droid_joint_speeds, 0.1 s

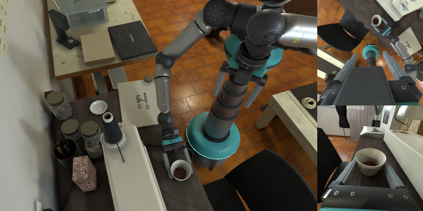R joints 26 37 -52 78 -35 10 -103, 534 -76 25, 72 64 -26, 67 -75 0, 71. L joints 128 10 -102 73 127 -97 61, 400 -17 395, 0 0 -100, 0 -100 0, 80. Torso joints 275. Camera 844 -44 895, -53 -24 -82, -44 90 2

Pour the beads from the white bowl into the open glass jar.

[0.27, 0.43, -0.33, 0.42, 0.07, -0.14, 0.34, 0.26, 0.00, 0.00, 0.00, 0.00, 0.00, 0.00, 0.00, 0.00, 0.000]
